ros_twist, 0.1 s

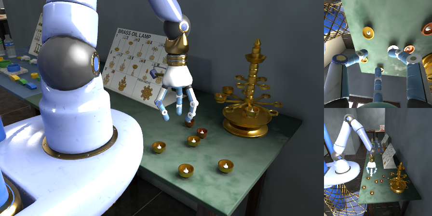R 364 -50 126, -12 -11 -99, 85 -53 -4, 55, tips 0 -35 146, 31 18 147, -31 18 147. Base. Camera -232 -447 500, 71 54 -44, 61 -80 0

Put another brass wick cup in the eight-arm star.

twist: {linear: {x: -0.099, y: 0.095, z: -0.112}, angular: {x: 0.04, y: 0.20, z: -0.54}}
gripper: {position: 0.056}
thumb: {thumb_x: 0.000, thumb_y: 0.000, thumb_z: 0.000}
index: {index_x: 0.000, index_y: 0.000, index_z: 0.000}
middle: {middle_x: 0.000, middle_y: 0.000, middle_z: 0.000}
cmd_vel: {linear: {x: 0.000, y: 0.000}, angular: {z: 0.00}}
